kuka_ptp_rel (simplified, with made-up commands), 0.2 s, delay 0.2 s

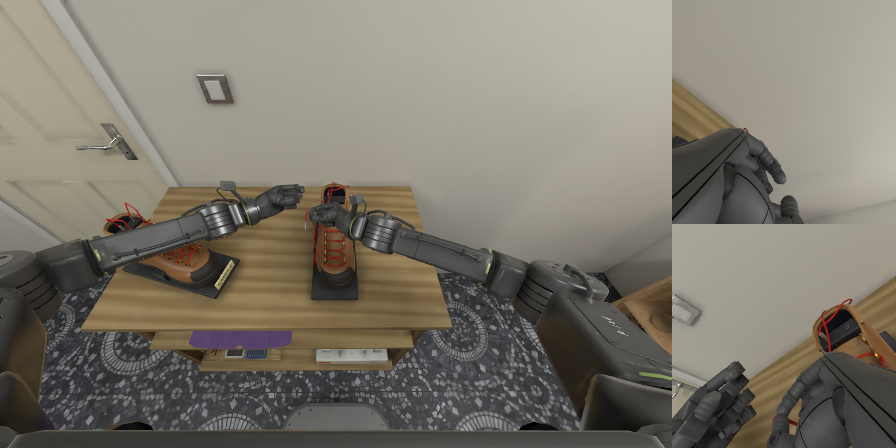R joints 52 31 -77 99 19 -24 146, 546 69 261, 8 98 -15, 91 -13 -40, 0, tips 14 33 91, 16 43 92, 5 38 54, -8 36 48, -18 34 44. L joints 63 52 -89 95 27 16 151, 562 74 313, -3 -99 11, -94 7 34, 6, tips 15 -26 90, 15 -53 91, 5 -37 62, -8 -34 55, -18 -32 50. Torso joints 852. Base. Head 0 50. Camera 132 1 718, 64 0 -77, 0 -100 0

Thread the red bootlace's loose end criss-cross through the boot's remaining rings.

R: PTP_REL {A1 1.77, A2 0.27, A3 -1.57, A4 -0.03, A5 1.54, A6 -0.14, A7 -0.95}
R: GRIP(0.2)
L: PTP_REL {A1 -3.57, A2 1.62, A3 5.21, A4 3.05, A5 -1.97, A6 -5.23, A7 -6.21}
L: GRIP(6.2)
